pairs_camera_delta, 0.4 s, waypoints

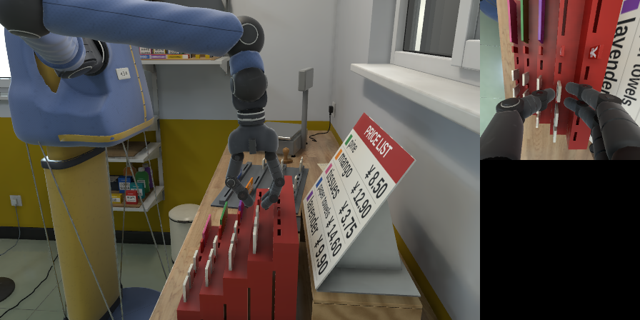R 40 89 924, 8 95 30, 100 -6 -8, 17, tips 0 -20 177, 15 19 178, -15 19 178. Base. Camera 586, -1 -95 -30

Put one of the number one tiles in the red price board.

position x=-3 y=-36 z=+32 rotation rx=+0.0 ry=-12.4 rz=-4.0 grip=+9 thumb thumb_x=+0 thumb_y=-5 thumb_z=+0 index index_x=+0 index_y=+4 index_z=+0 middle middle_x=+0 middle_y=+4 middle_z=+0
